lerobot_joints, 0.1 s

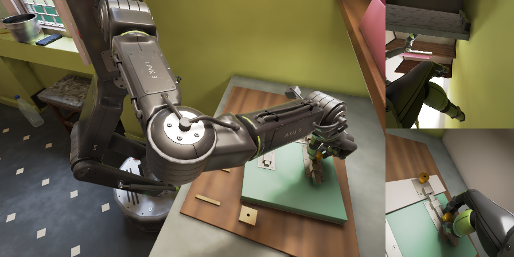R joints -14 78 5 96 69 -47 14, 436 -523 881, -1 0 -100, 100 -10 -1, 18, tips 14 30 124, 24 62 125, 7 64 125, -9 41 58, -21 41 52. L joints -5 34 -80 71 -133 -101 25, 227 188 798, 62 28 73, -45 89 3, 96, tips 15 12 123, 21 -106 124, 4 -106 125, -13 -107 122, -28 -104 102. Torso joints 432. Base. Camera -2 -711 1344, 24 65 -72, 92 -38 -3
{"right_j1.pos": -14.4, "right_j2.pos": 78.1, "right_j3.pos": 5.3, "right_j4.pos": 95.8, "right_j5.pos": 69.0, "right_j6.pos": -46.5, "right_j7.pos": 14.1, "right_grip.pos": 19, "right_thumb_x.pos": 14.2, "right_thumb_y.pos": 30.3, "right_thumb_z.pos": 123.9, "right_index_x.pos": 24.2, "right_index_y.pos": 62.4, "right_index_z.pos": 125.2, "right_middle_x.pos": 6.6, "right_middle_y.pos": 63.8, "right_middle_z.pos": 125.2, "right_ring_x.pos": -9.5, "right_ring_y.pos": 40.6, "right_ring_z.pos": 57.6, "right_little_x.pos": -21.5, "right_little_y.pos": 40.6, "right_little_z.pos": 52.5, "left_j1.pos": -4.7, "left_j2.pos": 33.6, "left_j3.pos": -79.5, "left_j4.pos": 70.7, "left_j5.pos": -132.8, "left_j6.pos": -100.8, "left_j7.pos": 24.7, "left_grip.pos": 100, "left_thumb_x.pos": 15.0, "left_thumb_y.pos": 12.1, "left_thumb_z.pos": 123.1, "left_index_x.pos": 21.1, "left_index_y.pos": -105.7, "left_index_z.pos": 124.2, "left_middle_x.pos": 4.0, "left_middle_y.pos": -106.3, "left_middle_z.pos": 125.3, "left_ring_x.pos": -12.5, "left_ring_y.pos": -106.9, "left_ring_z.pos": 121.6, "left_little_x.pos": -28.1, "left_little_y.pos": -104.4, "left_little_z.pos": 102.2, "t1.pos": 432.1, "forward.pos": 0.0, "left.pos": 0.0, "turn_left.pos": 0.0}

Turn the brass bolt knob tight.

{"right_j1.pos": -8.5, "right_j2.pos": 75.2, "right_j3.pos": 1.0, "right_j4.pos": 101.3, "right_j5.pos": 49.5, "right_j6.pos": -57.5, "right_j7.pos": 44.5, "right_grip.pos": 3, "right_thumb_x.pos": 17.2, "right_thumb_y.pos": 38.3, "right_thumb_z.pos": 121.9, "right_index_x.pos": 23.2, "right_index_y.pos": 58.3, "right_index_z.pos": 124.0, "right_middle_x.pos": 5.5, "right_middle_y.pos": 58.7, "right_middle_z.pos": 123.1, "right_ring_x.pos": -10.5, "right_ring_y.pos": 41.6, "right_ring_z.pos": 56.5, "right_little_x.pos": -21.3, "right_little_y.pos": 40.8, "right_little_z.pos": 51.7, "left_j1.pos": -4.7, "left_j2.pos": 33.7, "left_j3.pos": -79.5, "left_j4.pos": 70.7, "left_j5.pos": -132.8, "left_j6.pos": -100.8, "left_j7.pos": 24.7, "left_grip.pos": 100, "left_thumb_x.pos": 15.0, "left_thumb_y.pos": 12.1, "left_thumb_z.pos": 123.1, "left_index_x.pos": 21.1, "left_index_y.pos": -105.7, "left_index_z.pos": 124.2, "left_middle_x.pos": 4.0, "left_middle_y.pos": -106.3, "left_middle_z.pos": 125.3, "left_ring_x.pos": -12.5, "left_ring_y.pos": -106.9, "left_ring_z.pos": 121.6, "left_little_x.pos": -28.1, "left_little_y.pos": -104.4, "left_little_z.pos": 102.2, "t1.pos": 432.0, "forward.pos": -0.1, "left.pos": 0.0, "turn_left.pos": 0.0}
